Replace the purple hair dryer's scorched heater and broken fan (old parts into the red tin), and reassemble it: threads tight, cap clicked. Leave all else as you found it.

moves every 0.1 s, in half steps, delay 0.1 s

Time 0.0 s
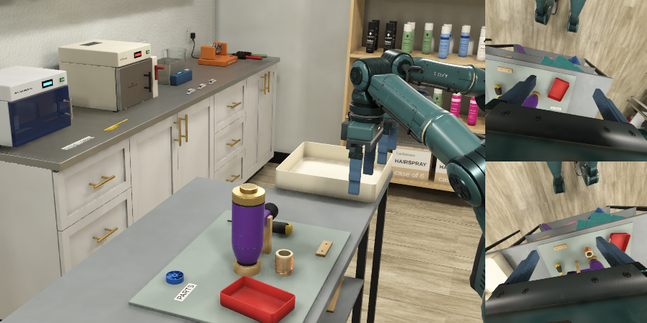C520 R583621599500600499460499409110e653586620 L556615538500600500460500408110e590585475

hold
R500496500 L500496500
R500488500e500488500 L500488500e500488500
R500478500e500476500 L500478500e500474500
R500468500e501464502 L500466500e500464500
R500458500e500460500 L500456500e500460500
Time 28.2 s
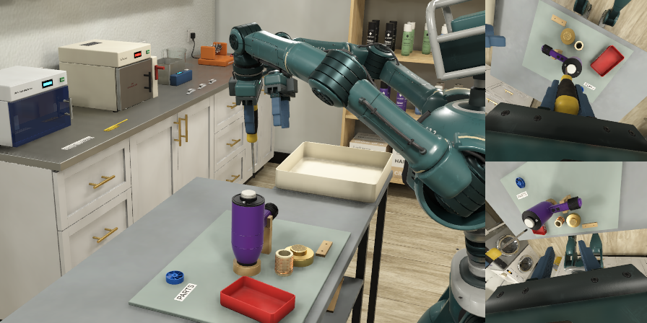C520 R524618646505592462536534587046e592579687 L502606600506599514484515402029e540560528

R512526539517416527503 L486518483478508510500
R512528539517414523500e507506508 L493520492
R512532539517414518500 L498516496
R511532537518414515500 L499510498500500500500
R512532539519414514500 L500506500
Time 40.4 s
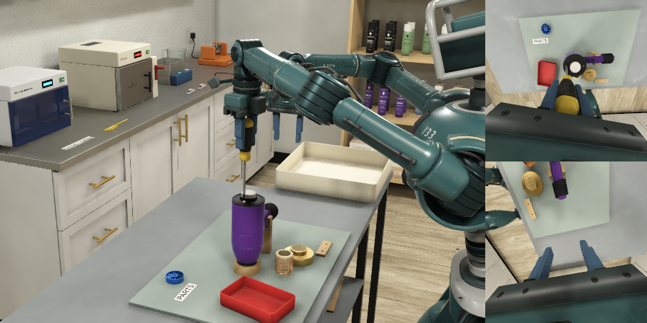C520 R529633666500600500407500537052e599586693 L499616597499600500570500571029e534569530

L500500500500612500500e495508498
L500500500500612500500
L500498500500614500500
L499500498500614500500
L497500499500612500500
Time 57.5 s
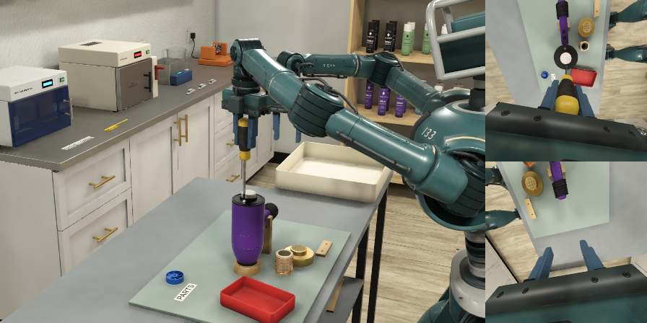C520 R530633666500600500407500537052e599586693 L499616597500600501569501428029e531575529

L500504500498566501500
L500508500
L500510500500500500500
L500510500500486500500
L500508500500450500500
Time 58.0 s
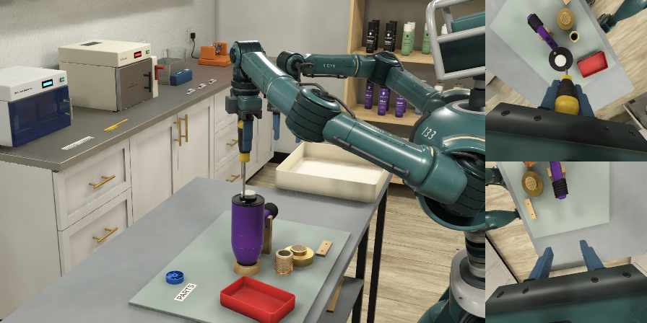C520 R530633666500600500407500537052e599586693 L499617597500600501527501404029e530578530

L500508500500412500500
L500506500500394500500e505486497
L500506500500390500500
L500508500500390500500
L500508500500390500500
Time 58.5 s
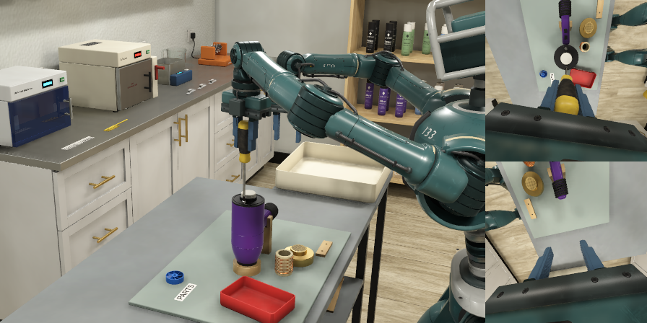C520 R530633666500600500407500537052e599586693 L499617597500600501586501449029e531575529

L500506500500390500500
L501506502500390500500
L501506502500390500500e508484502
L501506502502390499500
L501506502502390499500
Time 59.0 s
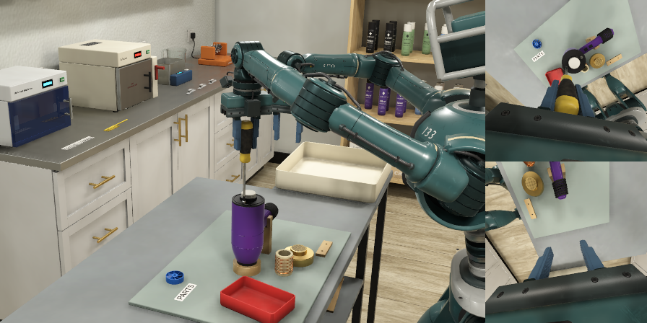C520 R530633666500600500407500537052e599586693 L499617597499600500588501547029e532572530

L501506502500390500500
L501506502500390500500
L501506502500390500500
L501506502500390500500e511484508
L499506503500390500500
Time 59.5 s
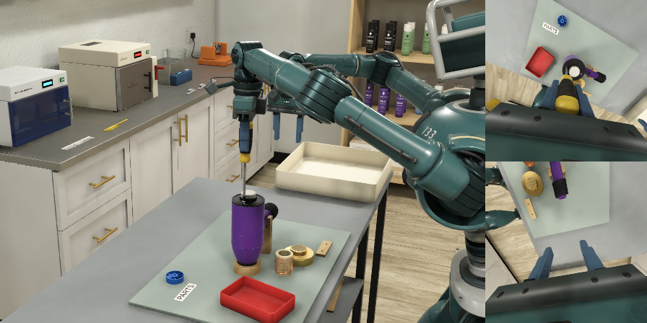C520 R530633666500600500407500537052e599586693 L499617597499600499506501600029e534568530

L499506503500390500500
L499506503502398499500
L499506503502436499500
L501506502500476500500
L501506502500494500500
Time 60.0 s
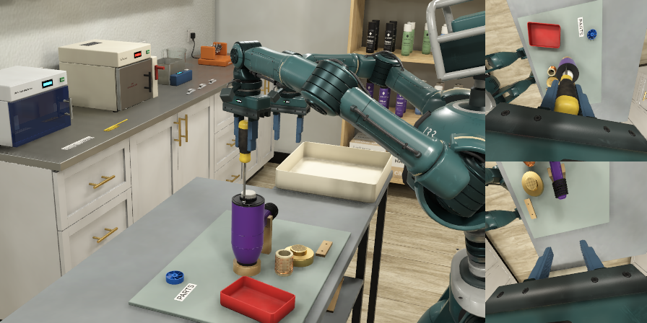C520 R530633666500600500407500537052e599586693 L499617597500600499427501568029e537565532

hold
L498504501
L498494501502510499500
L500484500500526500500
L502476499500556500500
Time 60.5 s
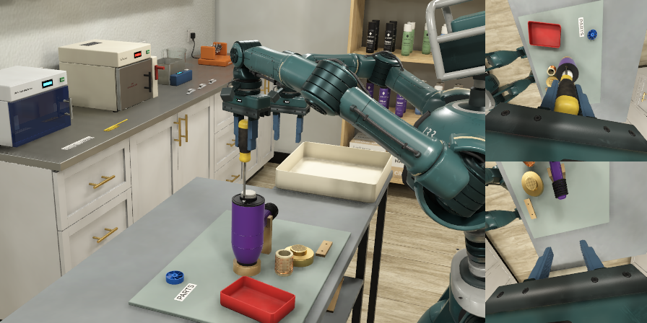C520 R529633666501600500407500537052e599586693 L499617597500600499429501571029e537565532

L502476499500584500500
L500484500500582500500
L500488500500566500500e501500502
L501492502500552500500e501498502
L501492502500546500500
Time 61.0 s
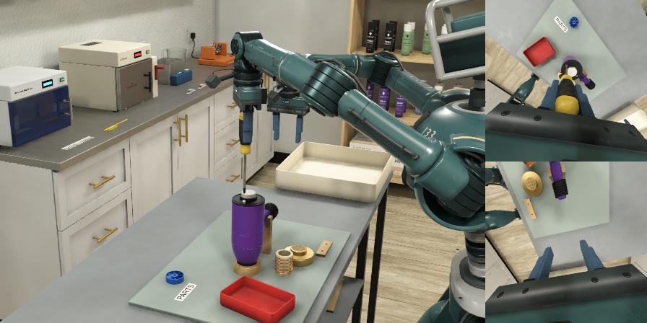C520 R529633666501600500407500537052e599586693 L499612597500600499487500599029e536566532

L501494502500542500500
L501498502500538500500
L502498504500540500500
L502498504500542500500
L503498505500548500500
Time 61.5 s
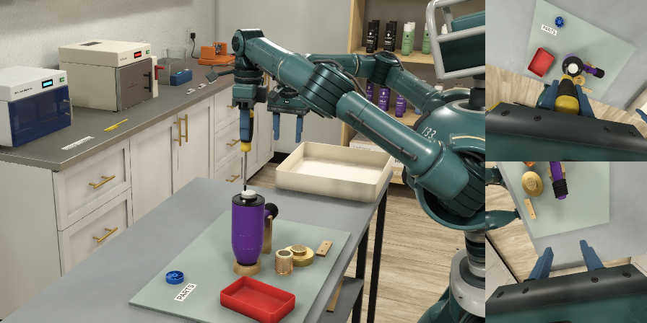C520 R529633666500600500407500537052e599586693 L500611598500600500527500596029e536566532

L502498508500556500500
L503498510500574500500
L504498511500592500500
L505498513500604500500
L505498513500610500500
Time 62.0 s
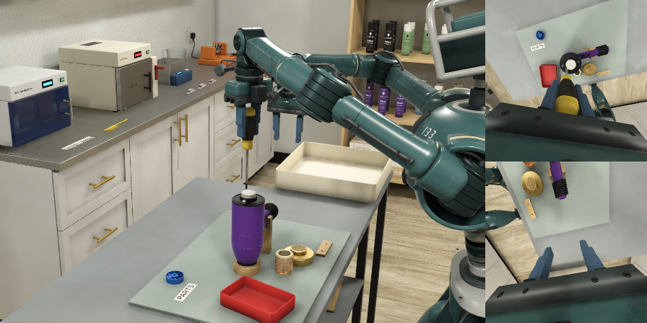C520 R529633666501600500407500537052e599586693 L500610600499600500582500557029e535569534

L506498515500612500500e501506513
L506498515500612500500
L506500515500612500500
L503502514500612500500
L504502516500612500500
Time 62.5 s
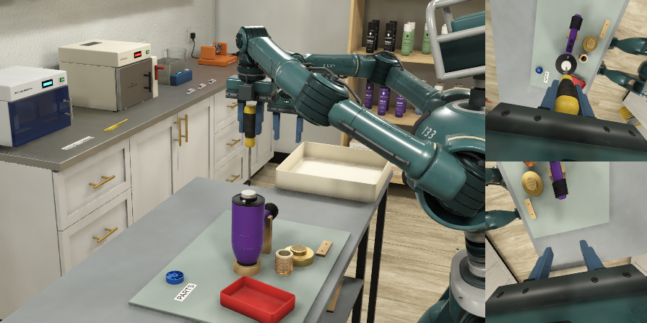C520 R530633666501600500407500537052e599586693 L502610604500600501590500456029e534572538

L506500515500612500500
L506500515500612500500
L506502515500612500500
L506502515498608501500
L505500513500600500500
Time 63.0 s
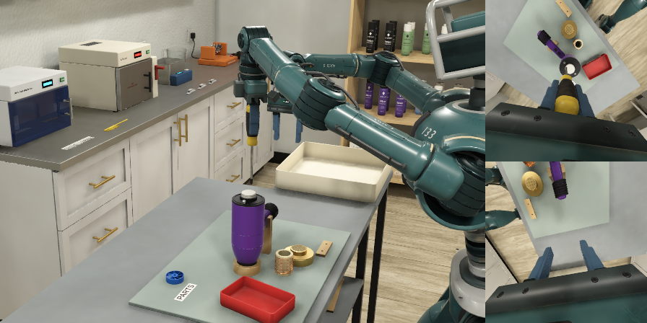C520 R529633666500600500407500537052e599586693 L503610608501600501506501400029e534575542

L504500511500574500500
L501500506500546500500
L501500502500524500500
L503500501500512500500
hold
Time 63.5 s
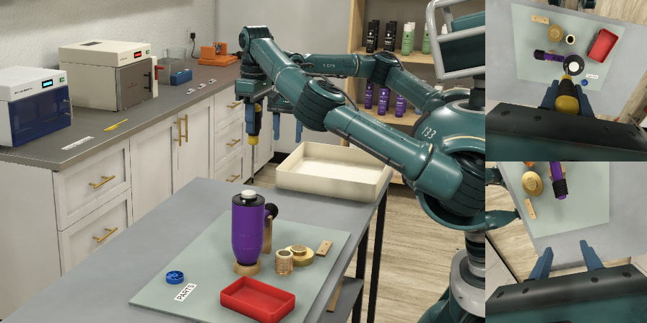C520 R529633666501600500407500537052e599586693 L504611610501600500457501410029e534577545

L500500500500502500500
hold
hold
L501522502500506500500
L501544502500510500500e489514488
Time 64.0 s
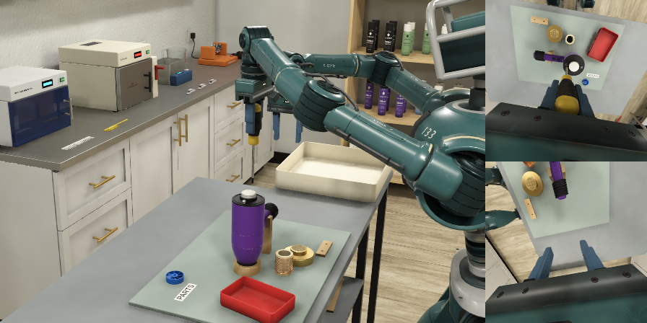C520 R529633666501600500407500537052e599586693 L504611610501600500455501411029e534577545

L500542500500508500500
L499526498500496500500
L500512500500456500500
L500508500500414500500
L499508498500394500500
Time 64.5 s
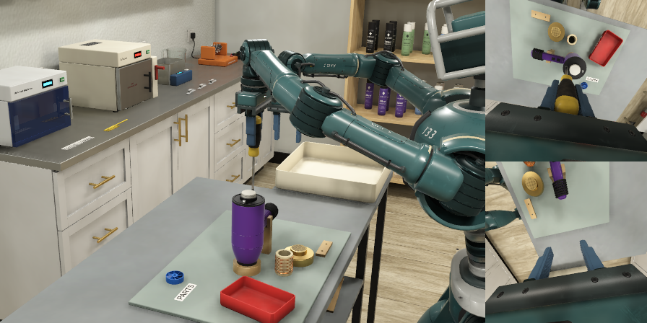C520 R530633666500600500407500537052e599586693 L505618611500600501471501404029e532579542

L499508498500390500500
L500508500500390500500
L500508500499390498500
L500508500499390498500
L500508500500388500500e505488497
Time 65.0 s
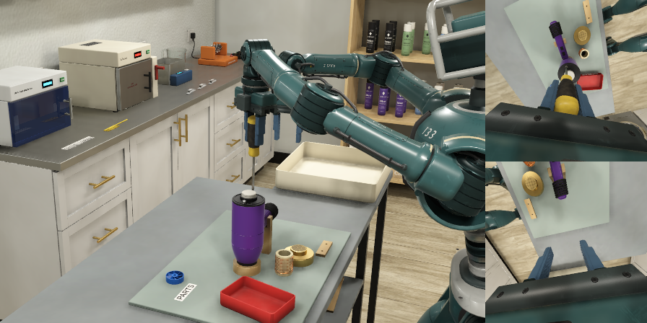C520 R530633666500600500407500537052e599586693 L505618610500600501567501426029e533577542

L500508500500390500500e505486497
L500508500500390500500
L501508502500390500500
L501508502500390500500
L501508502502390499500
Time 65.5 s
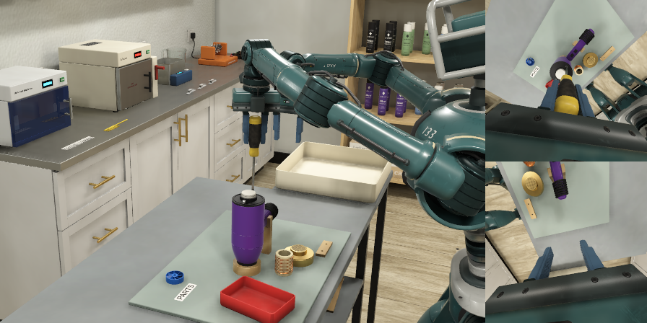C520 R530633666500600500407500537052e599586693 L505618610499600500598501519029e534574542

L501508502502390499500
L499508503500390500500
L499508503500390500500
L499508503500390500500e509488504
L499508503502390499500e510486506
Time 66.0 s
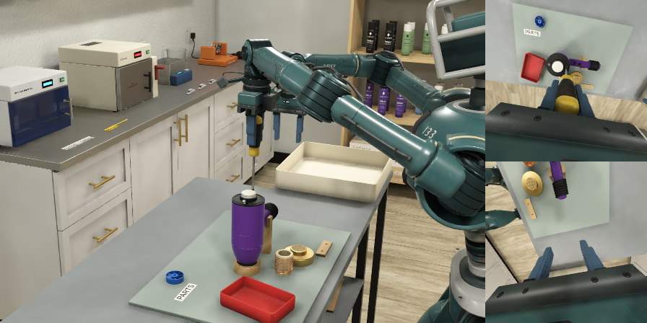C520 R530633666500600500407500537052e599586693 L505618610499600500534501594029e536571542

L499508503500390500500
L499508503500390500500
L499508503500390500500
L499508503500390500500
L499508503500390500500
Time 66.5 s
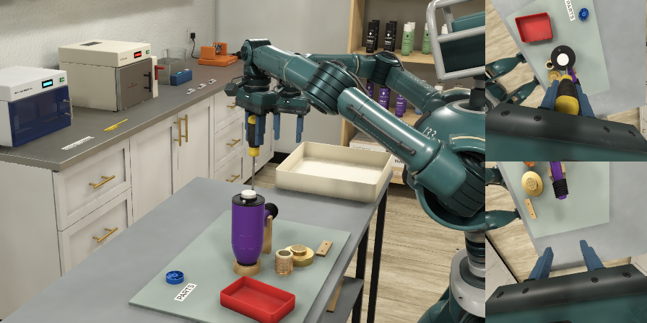C520 R530633666500600500407500537052e599586693 L505618610500600499437500578029e539568544

L498508501500390500500
L498508501500390500500
L498508501500398500500
L498508501500436500500
L498508501500476500500
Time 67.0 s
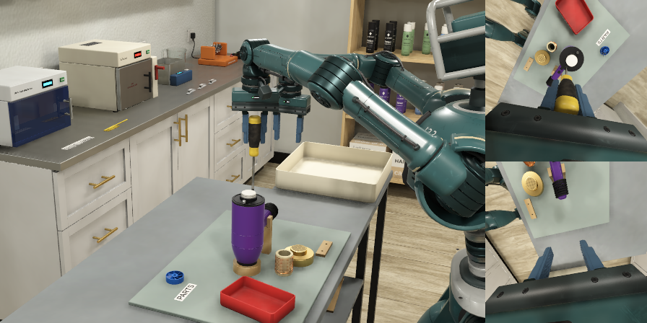C520 R530633666500600500407500537052e599586693 L505618611500600500400500493029e541565545

hold
hold
L501498502500506500500
L501490502500518500500
L501488502500556500500
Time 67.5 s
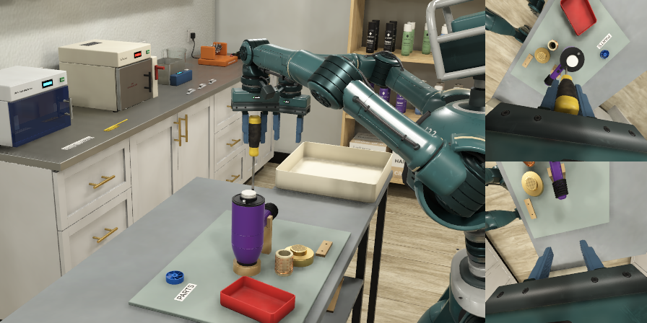C520 R529633666501600500407500537052e599586693 L505618611501600500400501492029e541565545

L500492500500592500500
L500498500500608500500e494506497
L500500500500612500500
L502500499500612500500
L501500497500612500500
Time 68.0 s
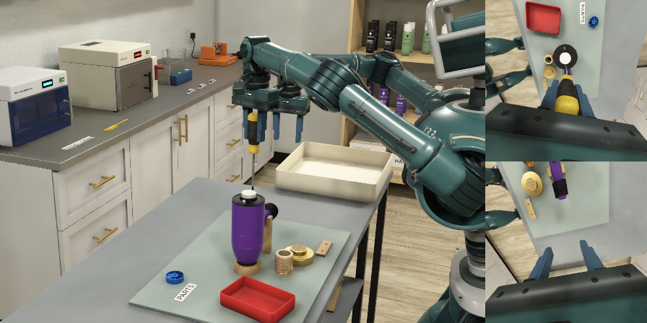C520 R529633666500600500407500537052e599586693 L505616611500600499431501573029e540567545

L499498498500612500500
L500500500500612500500
L500500500500614500500
L502500499500614500500
L501500497500612500500
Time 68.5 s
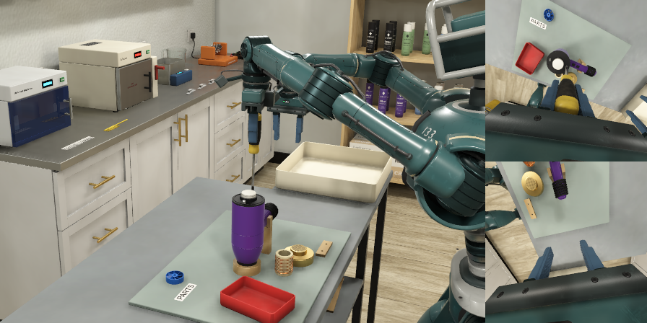C520 R529633666500600500407500537052e599586693 L505616610500600500531500595029e537570543

L499500498500612500500e496506497
L498500501500612500500
L500500500500612500500
L500500500500612500500
L499500498500614500500
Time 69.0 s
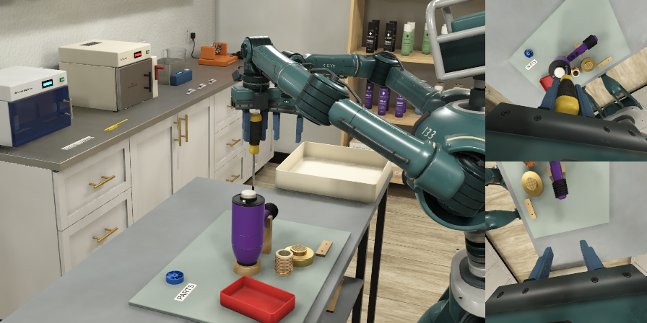C520 R530633666501600500407500537052e599586693 L505616610500600500598500520029e535573542

L498500501500614500500
L498500501500612500500
L500498500500612500500
L500500500500612500500
L500500500498612501500
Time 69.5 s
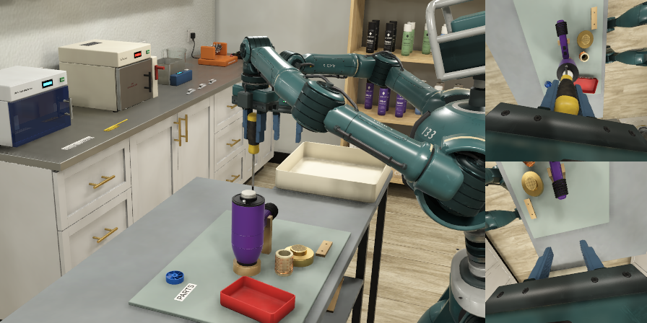C520 R529633666500600500407500537052e599586693 L504616610500600501565501424029e533576542

L498500501498606501500e500502504
L499504503500566500500
L501508502
L500512500500500500500
L499512498500486500500
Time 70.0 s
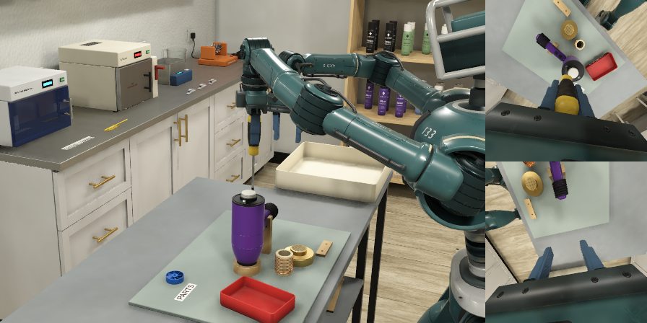C520 R529633666500600500407500537052e599586693 L504618611500600501509501400029e533578542

L500506500500448500500
L500506500500408500500
L500506500500390500500
L500506500500386500500
L500506500502384499500
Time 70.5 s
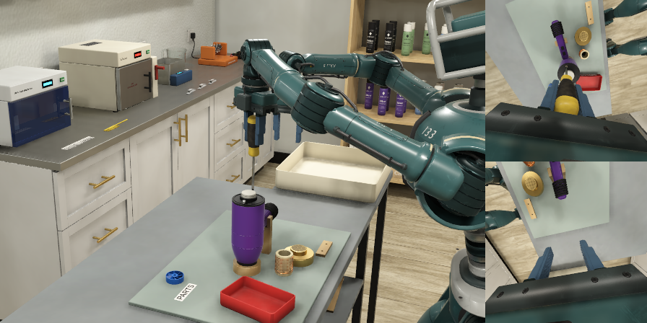C520 R530633666500600500407500537052e599586693 L505618610499600500570501429029e533577542

L500506500502384499500
L500506500500384500500e506486499
L501506502500386500500
L501506502500386500500
L501506502500384500500
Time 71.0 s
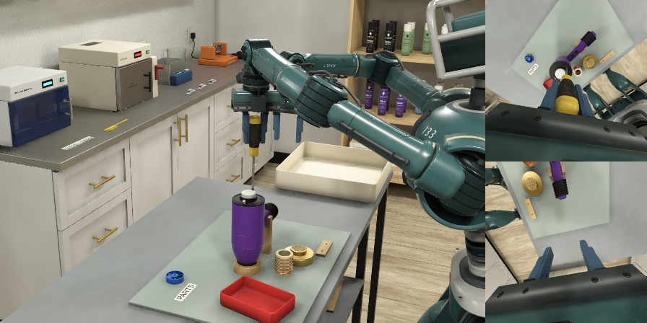C520 R530633666500600500407500537052e599586693 L505618610499600500596501528029e534574542

L501506502500384500500
L501506502500386500500
L501506502500386500500
L501506502500386500500e511486503
L499506503500384500500
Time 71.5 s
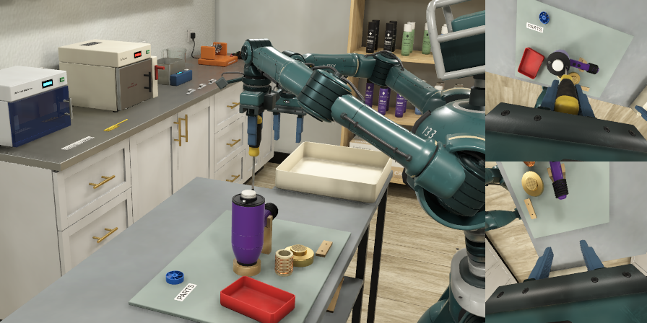C520 R530633666500600500407500537052e599586693 L505618610499600499522501598029e536571543

L499506503500384500500
L499506503500386500500
L498506501500386500500
L498506501501384502500
L498506501501384502500
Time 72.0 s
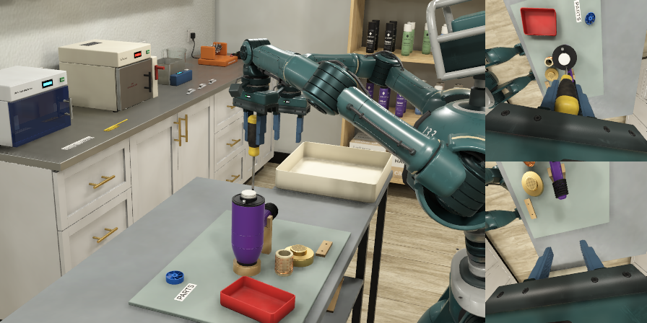C520 R530633666500600500407500537052e599586693 L505618611500600499425501566029e539568544

L498506501500386500500e513486507
L498506501500394500500
L498506501500432500500
L498506501500474500500
hold
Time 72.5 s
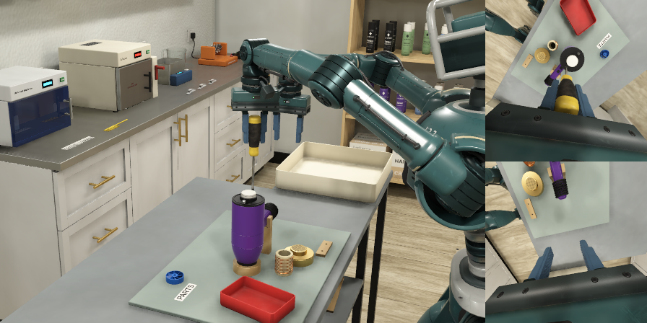C520 R530633666500600500407500537052e599586693 L505618611501600500401501489029e541565545

hold
L501498502500506500500
L501490502500518500500
L500488500500554500500
L502492499500592500500
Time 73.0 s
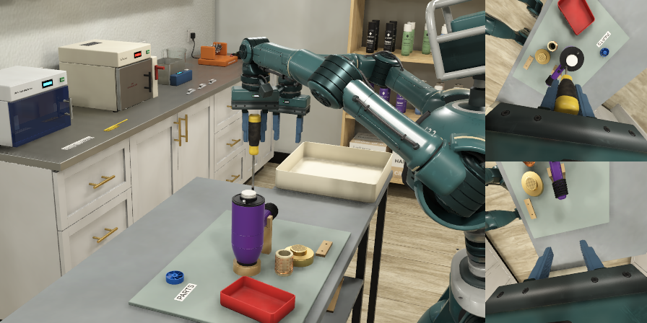C520 R529633666501600500407501537052e599586693 L505617611501600499400501500029e542565546

L502498499500608500500
L500500500500612500500
L500500500500612500500
L499500498500612500500
L501500497500612500500e494506494
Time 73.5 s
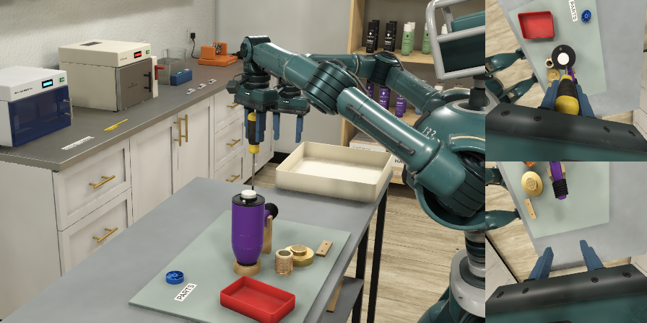C520 R529633666500600500407500537052e599586693 L505616611500600499448501585029e539568544

L502500499500612500500
L500498500500614500500
L500500500500614500500
L499500498500612500500
L499500498500612500500
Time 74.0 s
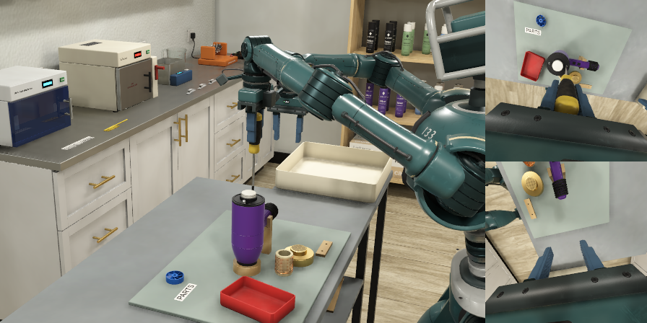C520 R529633666500600500407500537052e599586693 L505616610499600500550500587029e537571543

L500500500500612500500
L500500500500612500500
L500500500500614500500
L497500499500614500500e496506500
L498500501500612500500
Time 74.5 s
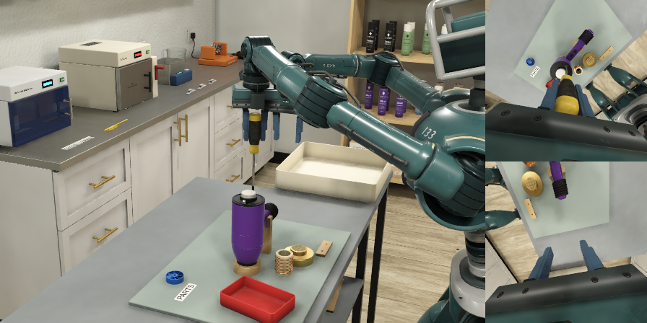C520 R529633666500600500407500537052e599586693 L505616610500600501600500498029e534574542

L500500500500612500500
L500500500498612501500
L498500501498612501500
L499500503499614498500
L500500500499606498500
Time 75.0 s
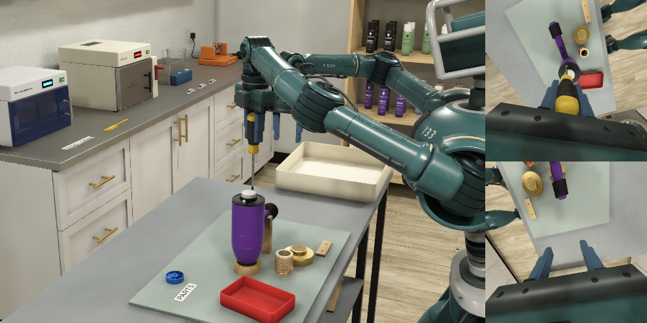C520 R529633666500600500407500537052e599586693 L504616610500600500547500412029e533577542

L500504500500566500500
L500508500
L500510500500500500500
L500510500500486500500
L500506500500446500500
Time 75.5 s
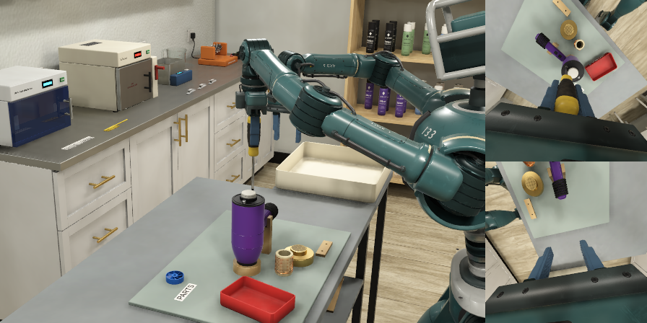C520 R530633666500600500407500537052e599586693 L504618610500600500511500401029e532579543

L500506500500406500500e503490496
L500506500500390500500
L502506499500386500500
L500506500500384500500
L500506500500384500500
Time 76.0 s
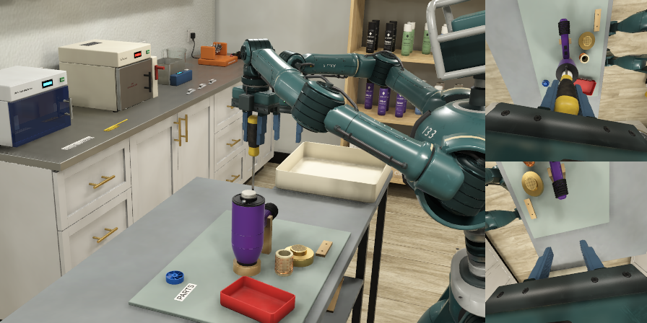C520 R530633666500600500407500537052e599586693 L505618610499600500578501437029e533576542

L500506500500386500500
L500506500500386500500e507488501
L500506500500384500500
L501506502500384500500
L501506502500386500500
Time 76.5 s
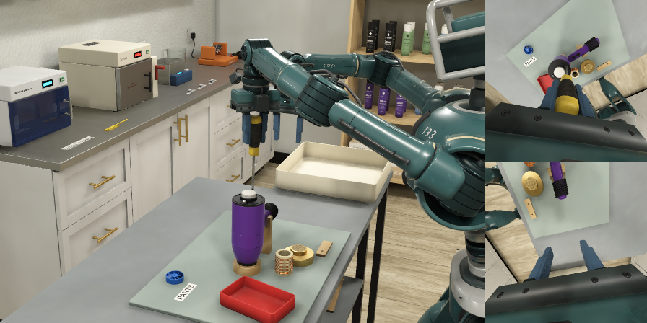C520 R530633666500600500407500537052e599586693 L505618610499600500588501548029e535573542

L501506502500386500500
L501506502500384500500
L501506502500384500500e509486504
L499506503500386500500
L499506503500386500500
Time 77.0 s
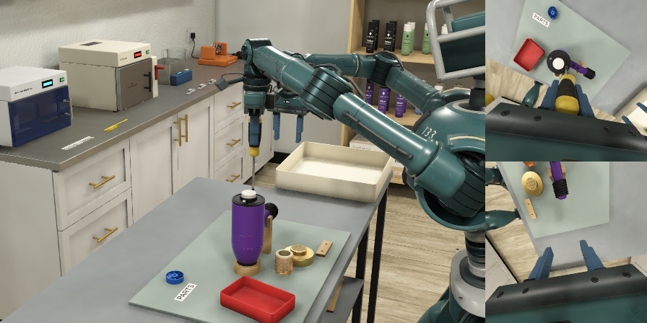C520 R530633666500600500407500537052e599586693 L505618610500600499500501600029e537570543

L499506503500384500500
L499506503500384500500
L498506501500386500500
L498506501500386500500
L498506501500384500500e514484504
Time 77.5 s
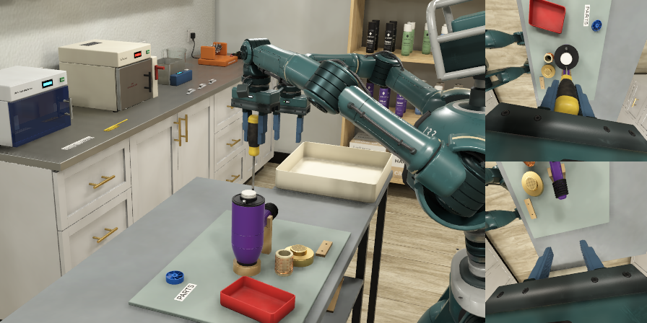C520 R530633666500600500407500537052e599586693 L505618611500600499412501548029e539567544

L498506501500392500500
L498506501500432500500
hold
hold
hold
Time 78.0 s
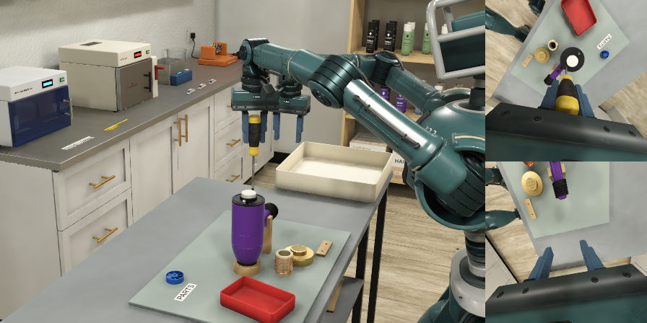C520 R530633666500600500407500537052e599586693 L505618611501600500401501489029e541565545

L500498500500504500500
L500490500500516500500
L500488500500554500500
L500492500500592500500
L500498500500610500500
L502500499500612500500
